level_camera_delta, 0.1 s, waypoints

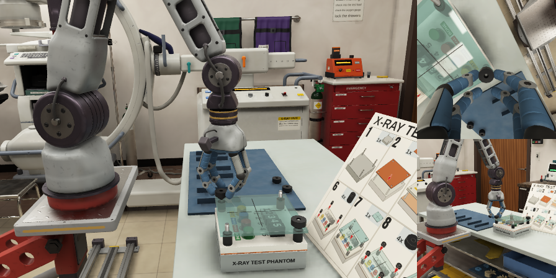R 29 303 700, 0 100 0, -87 0 49, 23, tips 19 -19 147, 18 20 147, -18 16 147, -18 -16 147. Base. Camera 405, -1 26 97, 100 3 0

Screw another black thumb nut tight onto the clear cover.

R501501500500506500485t500507497i500492497m500493497r500508497 B500499500
